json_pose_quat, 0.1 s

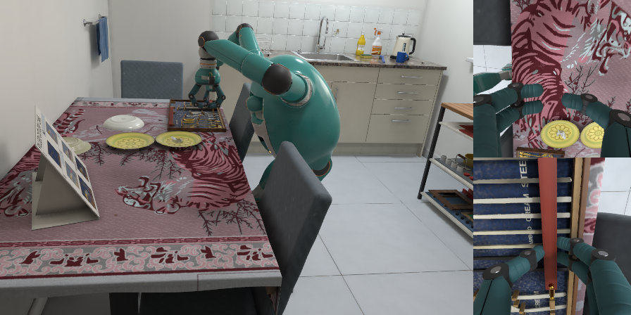R 167 -695 35, -2 -1 -100, -99 13 2, 12, tips 0 -17 145, 12 12 146, -12 11 147. L 430 241 289, 0 0 -100, 100 -9 0, 21, tips 0 20 130, 12 -18 130, -12 -18 130. Base. Camera 764 1621 690, -29 -88 -38, -95 29 6
{"right": {"position": [0.167, -0.695, 0.035], "rotation": [0.010, 0.658, -0.753, -0.001], "gripper": 0.012, "thumb": [0.000, -0.017, 0.145], "index": [0.012, 0.012, 0.146], "middle": [-0.012, 0.011, 0.147]}, "left": {"position": [0.430, 0.241, 0.289], "rotation": [0.001, -0.737, -0.676, -0.001], "gripper": 0.021, "thumb": [0.000, 0.020, 0.130], "index": [0.012, -0.018, 0.130], "middle": [-0.012, -0.018, 0.130]}, "base": [0.000, 0.000, 0.000]}

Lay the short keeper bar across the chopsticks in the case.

{"right": {"position": [0.167, -0.695, 0.034], "gripper": 0.000, "thumb": [0.000, -0.008, 0.141], "index": [0.012, 0.005, 0.143], "middle": [-0.012, 0.004, 0.144]}, "left": {"rotation": [0.001, -0.736, -0.676, -0.001], "gripper": 0.022, "thumb": [0.000, 0.021, 0.130]}}
